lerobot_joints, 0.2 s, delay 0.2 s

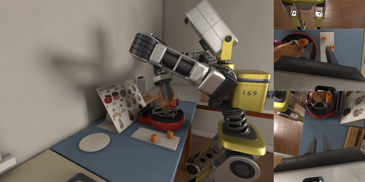R joints 133 66 -122 86 -45 101 90, 396 -331 290, -18 46 -87, 93 37 0, 20. L joints 121 30 -106 116 -46 88 65, 276 93 229, -35 7 -93, 22 98 0, 43. Torso joints 381. Base. Camera 63 768 435, 51 -83 -24, -86 -51 -3
{"right_j1.pos": 133.0, "right_j2.pos": 66.1, "right_j3.pos": -121.9, "right_j4.pos": 85.9, "right_j5.pos": -44.6, "right_j6.pos": 100.7, "right_j7.pos": 90.1, "right_grip.pos": 18, "left_j1.pos": 121.4, "left_j2.pos": 29.9, "left_j3.pos": -106.0, "left_j4.pos": 116.1, "left_j5.pos": -45.9, "left_j6.pos": 87.6, "left_j7.pos": 65.2, "left_grip.pos": 40, "t1.pos": 381.0, "forward.pos": 0.0, "left.pos": 0.0, "turn_left.pos": 0.0}

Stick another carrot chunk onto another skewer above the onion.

{"right_j1.pos": 133.0, "right_j2.pos": 66.1, "right_j3.pos": -121.9, "right_j4.pos": 85.9, "right_j5.pos": -44.6, "right_j6.pos": 100.7, "right_j7.pos": 90.1, "right_grip.pos": 18, "left_j1.pos": 114.2, "left_j2.pos": 34.9, "left_j3.pos": -116.2, "left_j4.pos": 125.2, "left_j5.pos": -57.4, "left_j6.pos": 76.9, "left_j7.pos": 67.3, "left_grip.pos": 40, "t1.pos": 380.8, "forward.pos": 0.1, "left.pos": 0.0, "turn_left.pos": 0.0}
